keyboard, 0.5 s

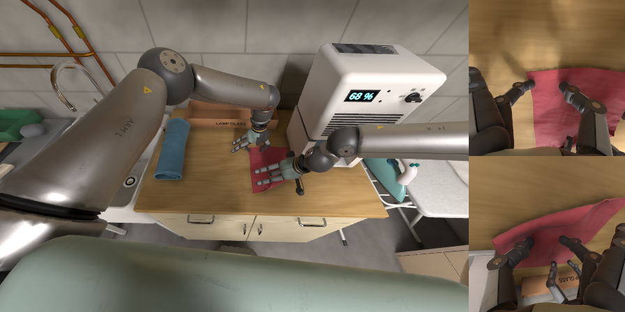R 182 573 330, -24 91 33, -95 -14 -29, 40, tips 0 -30 145, 23 103 129, 0 28 147, -23 100 132. L 97 578 464, 1 100 7, 100 -1 -5, 39, tips 0 29 145, 23 -102 130, 0 -27 147, -23 -102 129. Base. Head 6 54. Camera 596, 0 81 59, 100 0 0

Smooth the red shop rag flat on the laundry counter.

R> d23 r1 s31 k3 l1 z4 thumb 0 -1 -1 L> z6 middle 0 -1 -1
